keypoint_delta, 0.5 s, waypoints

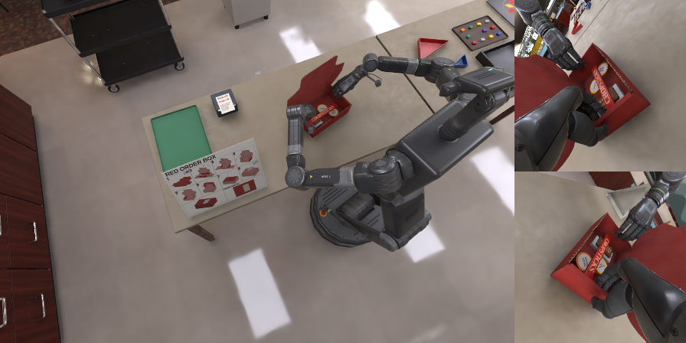R 412 1236 900, -12 98 16, -80 0 -60, 16, tips 15 32 124, 21 63 126, 4 63 125, -13 63 121, -27 59 109. L 210 1235 748, -12 98 16, -81 0 -58, 15, tips 14 -32 124, 21 -63 125, 3 -62 125, -13 -63 121, -27 -62 109. Base. Camera 1309, -3 94 35, 100 3 0

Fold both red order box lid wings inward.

R500498499508501506492501494t500496500i500505500m500505500r500505501l500511500 L500499499493500495509500507t500506500i500496500m501495500r500496500l500493500 B500500500
